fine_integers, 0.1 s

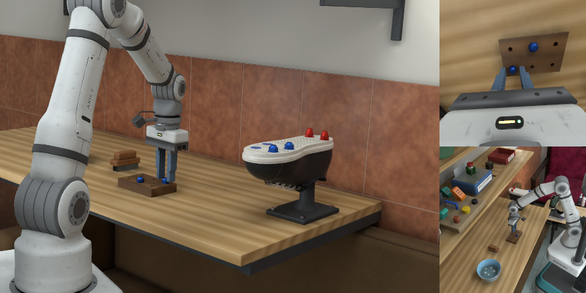R 437 269 42, -1 0 -100, -23 97 0, 29. Base. Camera -330 -1206 478, 52 83 -21, 85 -52 4
43695,26899,4232,3684,-31123,7,2885,0,0,0

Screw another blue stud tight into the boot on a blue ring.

43701,26903,3612,3681,-31137,-4,2885,-1,0,-7
